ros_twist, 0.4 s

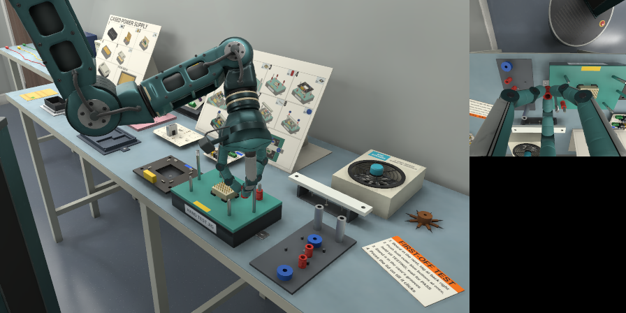R 417 40 142, 0 -1 -100, -26 96 -1, 10, tips 0 -13 151, 11 6 151, -12 7 152. Base. Camera 427 -644 567, -4 88 -46, 100 4 -1

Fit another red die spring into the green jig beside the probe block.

twist: {linear: {x: -0.068, y: 0.074, z: -0.039}, angular: {x: 0.01, y: 0.01, z: 0.40}}
gripper: {position: 0.000}
thumb: {thumb_x: 0.000, thumb_y: 0.000, thumb_z: 0.000}
index: {index_x: 0.000, index_y: 0.000, index_z: 0.000}
middle: {middle_x: 0.000, middle_y: 0.000, middle_z: 0.000}
cmd_vel: {linear: {x: 0.000, y: 0.000}, angular: {z: 0.000}}
